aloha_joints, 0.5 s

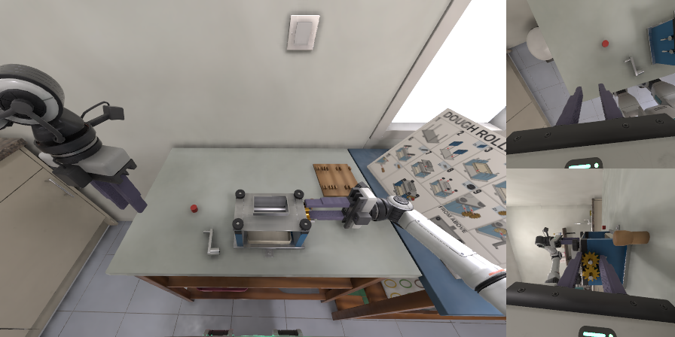R joints 16 48 -31 79 144 -78 -5, 409 -161 88, 0 100 0, -17 0 -99, 39. L joints 112 68 -104 123 -79 91 -137, 370 290 177, 0 0 -100, -19 -98 0, 37. Torso joints 355. Base. Head 0 46. Camera 151 0 526, 70 0 -72, 0 -100 0
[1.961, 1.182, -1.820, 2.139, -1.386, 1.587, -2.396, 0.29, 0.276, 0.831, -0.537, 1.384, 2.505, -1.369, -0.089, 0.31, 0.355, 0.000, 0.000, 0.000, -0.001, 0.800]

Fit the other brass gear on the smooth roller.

[1.961, 1.182, -1.820, 2.139, -1.386, 1.587, -2.396, 0.29, 0.275, 0.826, -0.539, 1.391, 2.501, -1.360, -0.086, 0.42, 0.355, 0.000, 0.000, 0.000, -0.003, 0.800]
